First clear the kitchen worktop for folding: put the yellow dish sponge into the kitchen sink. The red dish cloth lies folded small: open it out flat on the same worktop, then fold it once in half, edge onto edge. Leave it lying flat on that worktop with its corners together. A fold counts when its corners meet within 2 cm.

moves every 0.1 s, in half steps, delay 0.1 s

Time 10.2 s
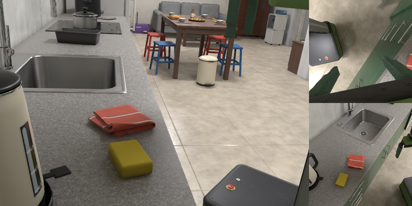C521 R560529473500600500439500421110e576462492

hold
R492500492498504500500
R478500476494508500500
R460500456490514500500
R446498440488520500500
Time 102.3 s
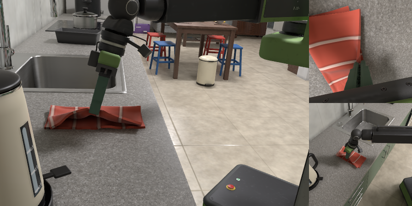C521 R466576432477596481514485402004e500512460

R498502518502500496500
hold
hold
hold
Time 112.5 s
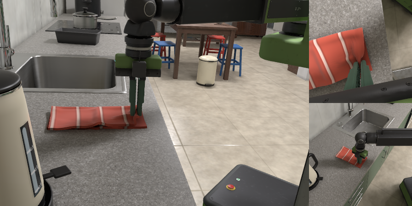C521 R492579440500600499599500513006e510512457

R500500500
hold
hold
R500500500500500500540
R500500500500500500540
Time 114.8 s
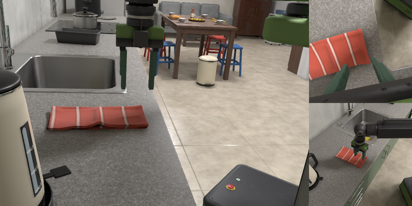C521 R492558440500600500599500513058e510490457

R500450500e502450498
R500466500e502466498
hold
hold
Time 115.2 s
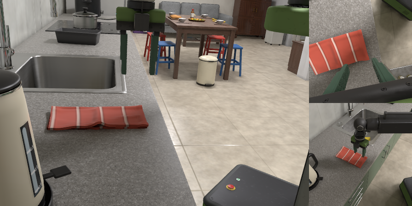C521 R492550440500600500599500513058e510483457

hold
hold
hold
hold
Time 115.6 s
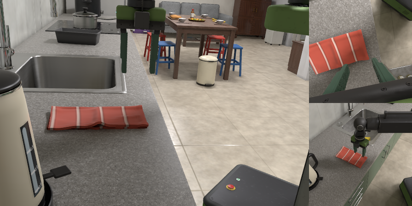C521 R492550440500600500599500513058e510483457

hold
hold
hold
hold
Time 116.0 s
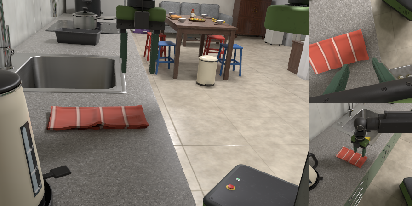C521 R492550440500600500599500513058e510483457

done
